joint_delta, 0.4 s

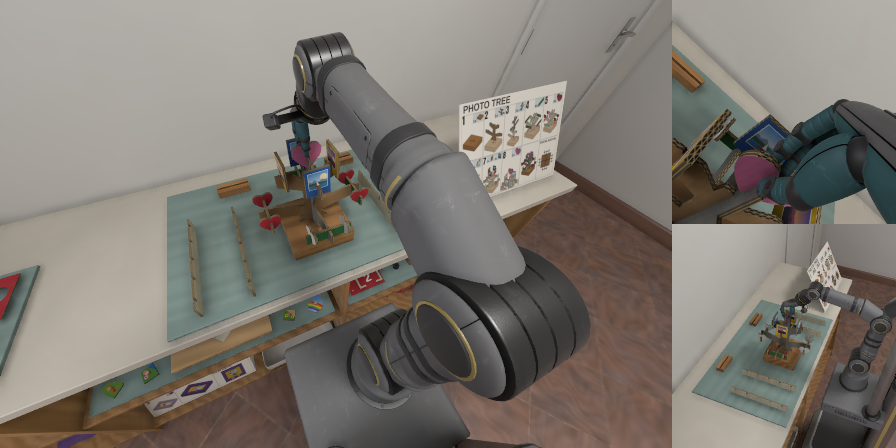R joints -2 -15 0 98 -4 57 6, 445 14 282, 6 0 -100, 100 -6 6, 9, tips 12 28 105, 18 49 105, 4 50 105. Torso joints 410. Base. Head -23 51. Camera 9 129 577, 58 -25 -78, -39 -92 0

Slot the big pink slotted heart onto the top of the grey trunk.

R500500500500500500500509t500496500i500506500m500504500 B500500500 E501500
